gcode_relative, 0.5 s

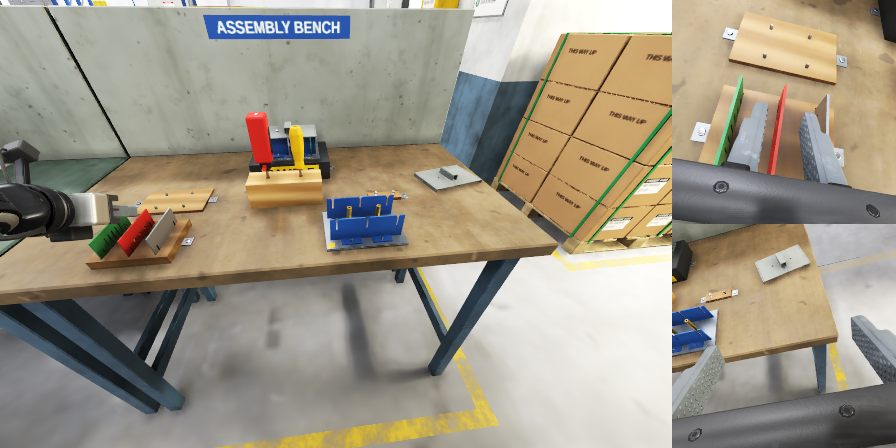R 376 -398 294, 83 15 -54, 17 -98 0, 110. L 484 439 97, 79 12 -59, 16 -99 0, 29. Base. Camera 126 4 372, 78 4 -63, 5 -100 0

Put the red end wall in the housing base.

T2 G91 G1 X8.0 Y0.3 Z-30.4 A0.4 B0.0 C0.6 S28.9
